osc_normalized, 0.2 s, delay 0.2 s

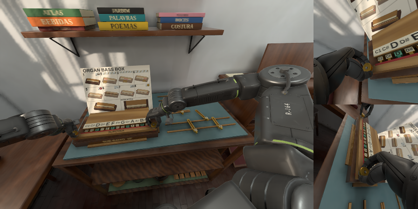R 450 -161 95, -1 -2 -100, 69 72 -2, 21, tips 13 23 104, 20 57 105, 4 57 105, -9 36 47, -18 35 42. L 554 204 97, 0 -1 -100, -99 -13 0, 21, tips 13 -23 104, 20 -56 105, 5 -58 105, -9 -35 47, -18 -35 43. Base. Head -24 40. Camera 131 -34 519, 70 -31 -64, -41 -91 0

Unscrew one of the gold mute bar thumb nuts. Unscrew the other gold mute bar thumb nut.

[0.000, 0.000, 0.000, 0.000, -0.003, 0.686, 0.83, 0.000, 0.000, 0.000, 0.000, 0.000, 0.000, 0.000, 0.000, 0.000, 0.000, 0.000, 0.000, 0.000, 0.000, 0.000, -0.003, 0.001, -0.003, 0.002, 0.005, 0.656, 0.85, 0.000, 0.000, 0.000, 0.000, 0.000, 0.000, 0.000, 0.000, 0.000, 0.000, 0.000, 0.000, 0.000, 0.000, 0.000, 0.000, 0.000, 0.000, 0.000, 0.000]
